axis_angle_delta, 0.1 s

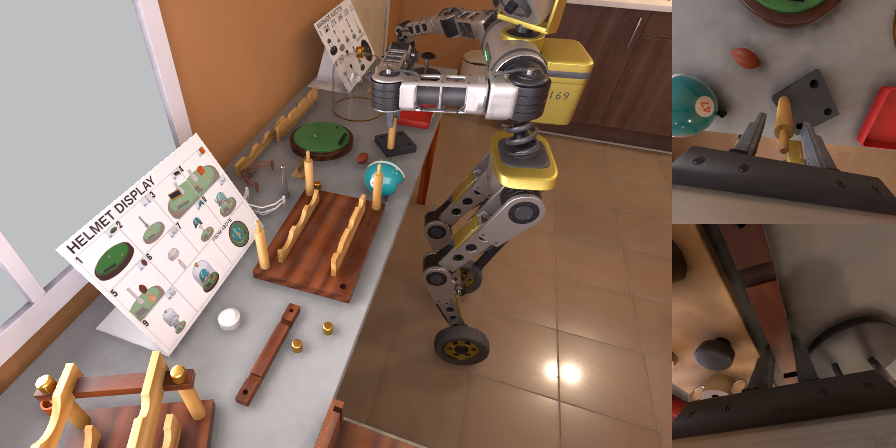R 296 -685 15, -25 4 -97, -14 -99 0, 25. L 338 -86 130, -1 0 -100, -27 -96 0, 49. Base. Camera 301 1150 785, 13 -73 -67, -98 -18 0

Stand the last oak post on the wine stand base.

right position: 0.0 0.0 0.0; gripper: 0.0
left position: 0.0 0.0 -1.9; rotation: -0.74 -0.67 0.05 0.2
base: 0.0 0.0 0.0
